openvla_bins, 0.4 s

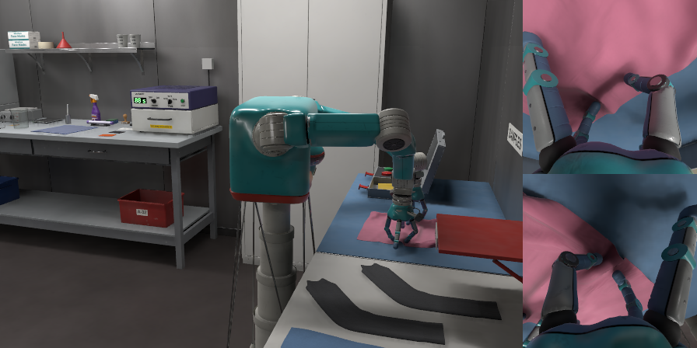R 457 217 1616, 0 97 25, -93 -9 36, 24, tips 0 -23 121, 96 0 109, 0 14 121, -96 0 108. L 557 163 1819, 1 97 25, -93 -8 36, 50, tips 0 34 123, 95 0 109, 0 -29 122, -94 0 110. Base. Camera 628, -1 -97 -25

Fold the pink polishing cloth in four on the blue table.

128 128 128 128 128 128 53 128 130 128 128 128 128 128 124 127 128 128 128 128 128 128 128 128 128 24 128 121 127 124 128 131 128 135 127 132 128 131 128 128 128
